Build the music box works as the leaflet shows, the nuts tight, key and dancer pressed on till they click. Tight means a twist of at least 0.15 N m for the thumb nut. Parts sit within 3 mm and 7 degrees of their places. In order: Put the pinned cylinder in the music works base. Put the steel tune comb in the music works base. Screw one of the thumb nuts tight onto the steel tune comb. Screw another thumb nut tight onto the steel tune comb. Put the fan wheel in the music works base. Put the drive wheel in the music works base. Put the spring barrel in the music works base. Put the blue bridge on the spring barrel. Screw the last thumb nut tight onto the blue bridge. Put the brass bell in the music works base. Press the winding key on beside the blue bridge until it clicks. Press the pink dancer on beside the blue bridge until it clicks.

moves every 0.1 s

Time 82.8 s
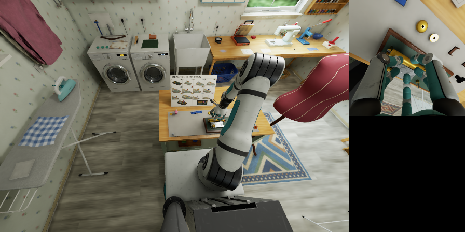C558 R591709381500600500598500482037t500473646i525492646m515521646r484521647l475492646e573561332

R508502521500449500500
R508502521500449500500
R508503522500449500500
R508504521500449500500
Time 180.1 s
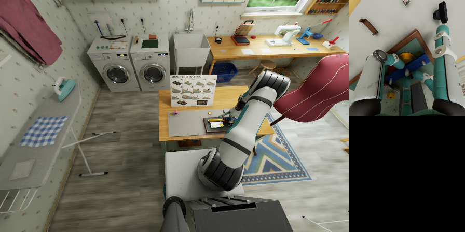C558 R627720379501600493505493400027t500477633i596469643m513517633r487517632l401468641e593579333

Rm502503500
Rt500497500l499500499
R501502501
hold
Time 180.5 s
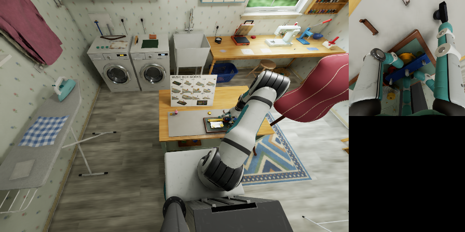C558 R627720379501600493505493400032t500474632i598468641m514519633r486518632l403469642e592579333

hold
R501490501
R501478502
R501476502t500502500i506498496l492497494
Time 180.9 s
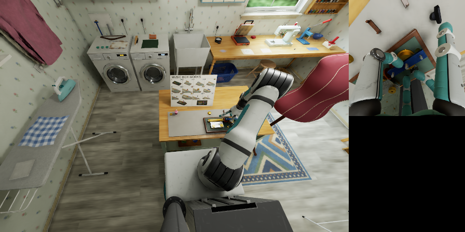C558 R627713380501600493505493400033t500474633i598468641m514519633r486518632l404469643e591575332

R501482501i508497494l487495490
R501491501t500502500i511497491m499500500
Ri509497492l491497493
Ri507498494
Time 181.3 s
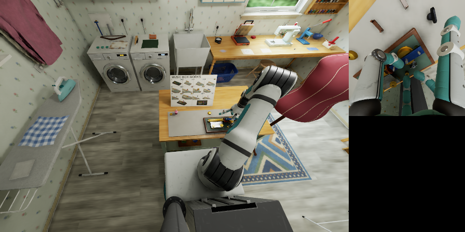C558 R627710379501600493505493400031t500476633i607465635m514519633r486518632l394465635e590572330

Ri507498494l496499497
Ri502499498r500501500l493498494
Rt500493506i496501503m505506506r495507506l497499497
Rt500472515i488504509m517523515r483523515l508503505
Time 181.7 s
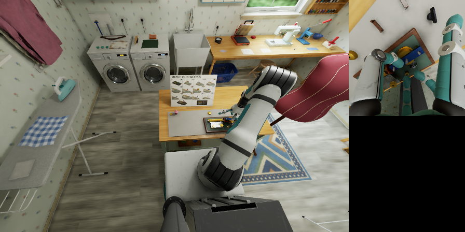C558 R627710379501600493505493400038t500473636i606465635m516521636r484522636l390464632e590572330

Rt500449516i482506511m530541516r471541516l519506513
Rt500445508i482506509m531543508r469542509l522507513
Rt500459499i488504505m525535499r475535500
hold
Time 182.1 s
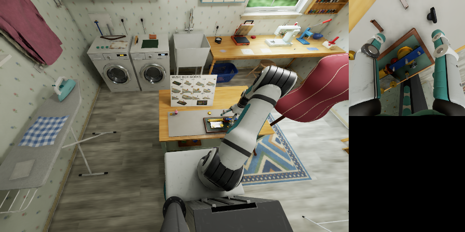C558 R627710379501600493505493400153t500414648i585472647m549568648r451568648l412471645e590572330

Rt500493498l504501502
hold
R501500502500499500500t500505500i499500500m499499500r501499500l503501501
R495493503500494500500t500508500i496501500m497495500r503496500l506502500
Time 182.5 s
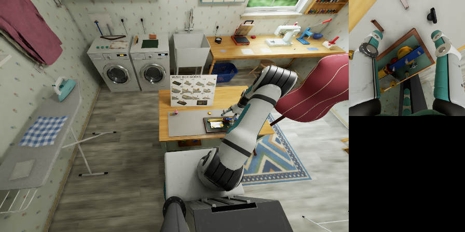C558 R626709379501600493507493400158t500413647i584473647m552572647r448572647l415472647e590571330

R487487504500487500500t500511500i492502500m495493500r505493500l508503500
R473488505500475500500t500510500i490503500m494492500r506492500l509503500
R461493507500464501500t500508500i490503500m494491500r506492500l510503500
R456496508500459501500t500506500i490503500m493491500r506492500l510503500
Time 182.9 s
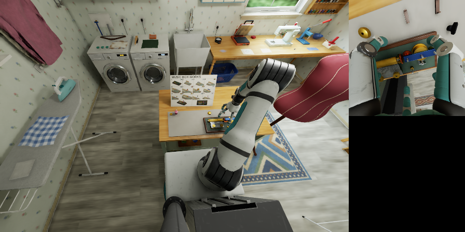C558 R613704382503600494548494412136t500425647i573476647m545562647r455562647l427476647e583565330

R456498508500458501500i490503499m493491499r506492499l510503499
R457499508500458501500t500504500i490503500m493491500r506492500l510503500
R457500508501459501500t500505500i490504500m494491500r506492500l510504500
R457501508500459501500t500507500i490504500m494491500r506492500l511504500
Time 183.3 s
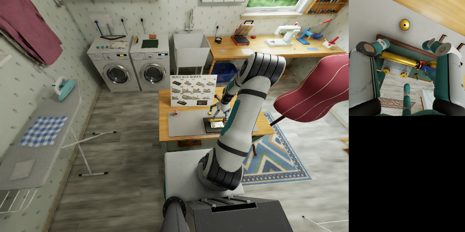C558 R593703385505600498590494457116t500431647i561480647m537551647r462553647l439480647e572560331

R457501508500458501500t500508500i489504500m493490500r506491500l511504500
R457501508500458502500t500508500i489503500m493490500r506491500l511503500
R457501508500459502500t500508500i489503500m493490500r507491500l511503500
R458501508500459501500t500508500i489504500m493490500r507491500l511504500
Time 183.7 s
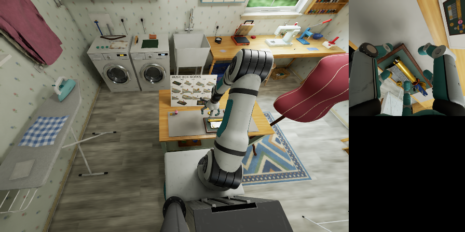C558 R574703388505600501598495519092t500440647i549484647m529540647r469542647l451484647e562557332

R458502507499458501500t500508500i489504500m493490500r507490500l511504500
R457502508499458501500t500509500i488504500m493490500r507490500l512504500
R457502508500458501500t500510500i488504500m493490500r507490500l512504500
R458502508500458501500t500511500i488504500m493490500r507490500l512504500
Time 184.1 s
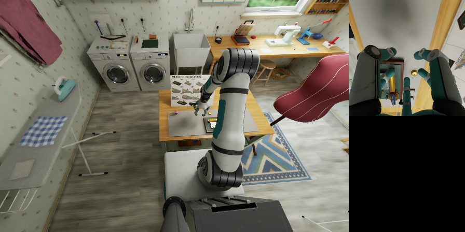C558 R555703390503600503567496574066t500451647i535489647m521528647r477531647l465489647e553557333

R458502508499459501500t500512500i488504500m493492500r507490500l512504500
R457503508499459501500t500512500i494502500m496496500r504495500l506502500
R457503508499458501500t500512500i495502500m497497500r504495500l505502500
R457503508499458501500t500511500
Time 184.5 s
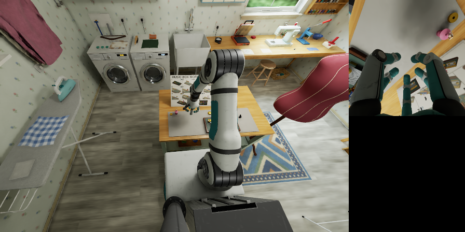C558 R536703394501600502511497599045t500466647i527491647m516522647r483524647l473492647e543558334

R457504509499458501500t500503499i495502499m498496499r503496499l505501499
R457505508499458500500t500508496i487504494m493490494r508489494l512504494
R457505508499458500500t500503500i500500499m501500500r501499500l500500499
R456506508499458500500t500505499i496501498m497497498r503496498l504501498
